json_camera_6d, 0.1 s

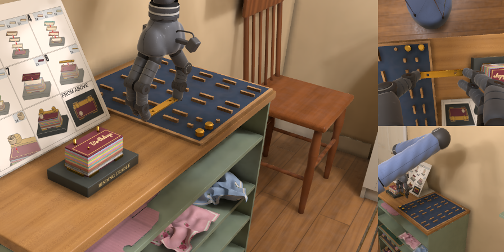R -62 -54 1071, -7 88 46, -63 32 -71, 91, tips 0 -58 177, 15 59 178, -15 52 178. Camera 1346, 7 -88 -46
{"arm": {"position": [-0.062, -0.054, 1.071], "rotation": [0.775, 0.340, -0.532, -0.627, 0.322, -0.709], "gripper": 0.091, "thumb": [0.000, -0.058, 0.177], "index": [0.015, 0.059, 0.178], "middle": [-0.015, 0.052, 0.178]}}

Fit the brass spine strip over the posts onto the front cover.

{"arm": {"position": [-0.096, -0.048, 1.031], "rotation": [0.777, 0.342, -0.529, -0.625, 0.318, -0.713], "gripper": 0.076, "thumb": [0.000, -0.054, 0.177], "index": [0.015, 0.051, 0.178], "middle": [-0.015, 0.052, 0.178]}}
